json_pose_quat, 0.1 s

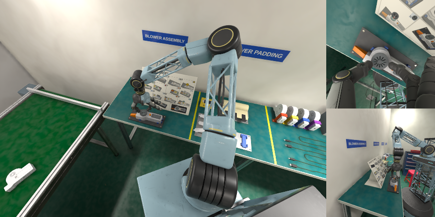R 651 104 913, 0 1 -100, -12 -99 -1, 42, tips 0 -34 176, 30 122 159, 0 32 178, -30 123 159. Camera 12 178 1714, 59 -21 -78, -33 -94 0
{"arm": {"position": [0.651, 0.104, 0.913], "rotation": [0.007, -0.998, 0.060, 0.002], "gripper": 0.042, "thumb": [0.000, -0.034, 0.176], "index": [0.030, 0.122, 0.159], "middle": [0.000, 0.032, 0.178], "ring": [-0.030, 0.123, 0.159]}}

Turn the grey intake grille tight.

{"arm": {"position": [0.653, 0.104, 0.912], "rotation": [0.005, -0.991, -0.135, -0.001], "index": [0.030, 0.125, 0.156], "middle": [0.000, 0.033, 0.178], "ring": [-0.030, 0.125, 0.156]}}
